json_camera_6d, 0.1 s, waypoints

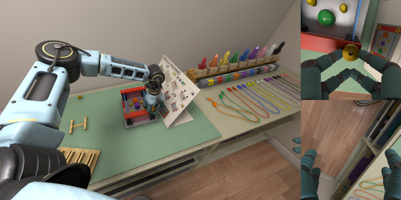R 473 158 306, 0 71 71, -76 -46 46, 112, tips 19 -66 131, 19 66 131, -19 66 131, -19 -66 131. L 19 55 632, 0 71 71, 89 -33 32, 21, tips 18 18 130, 19 -19 131, -19 -6 127, -19 4 126. Base. Head 27 45. Camera 603, 0 -71 -71
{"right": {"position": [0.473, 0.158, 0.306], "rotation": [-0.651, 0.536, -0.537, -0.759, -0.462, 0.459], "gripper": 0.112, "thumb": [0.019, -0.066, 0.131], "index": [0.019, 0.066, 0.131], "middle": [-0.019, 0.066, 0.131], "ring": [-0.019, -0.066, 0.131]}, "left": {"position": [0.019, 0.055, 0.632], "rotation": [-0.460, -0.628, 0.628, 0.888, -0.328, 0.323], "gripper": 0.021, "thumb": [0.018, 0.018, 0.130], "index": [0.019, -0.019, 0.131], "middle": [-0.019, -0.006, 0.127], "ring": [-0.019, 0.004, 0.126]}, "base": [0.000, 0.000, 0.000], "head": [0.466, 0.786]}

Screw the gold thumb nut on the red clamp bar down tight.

{"right": {"position": [0.473, 0.158, 0.306], "rotation": [-0.651, 0.536, -0.537, -0.759, -0.462, 0.459], "gripper": 0.112, "thumb": [0.019, -0.066, 0.131], "index": [0.019, 0.066, 0.131], "middle": [-0.019, 0.066, 0.131], "ring": [-0.019, -0.066, 0.131]}, "left": {"position": [0.009, 0.057, 0.630], "rotation": [0.027, -0.708, 0.705, 1.000, 0.018, -0.020], "gripper": 0.006, "thumb": [0.018, -0.007, 0.119], "index": [0.019, 0.020, 0.108], "middle": [-0.019, 0.018, 0.111], "ring": [-0.019, -0.019, 0.111]}, "base": [0.000, 0.000, 0.000], "head": [0.477, 0.786]}
